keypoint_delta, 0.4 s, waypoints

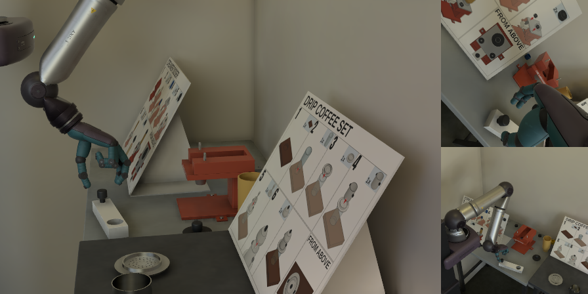R -263 475 1403, 8 98 -21, 94 0 35, 53, tips 15 13 124, 23 81 125, 6 81 125, -10 40 66, -21 39 60. Base. Camera 509, 0 28 96, 100 1 0

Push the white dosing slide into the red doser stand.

R498555492500498489507499494t500500500i500500500r500500500l500500500 B500500500
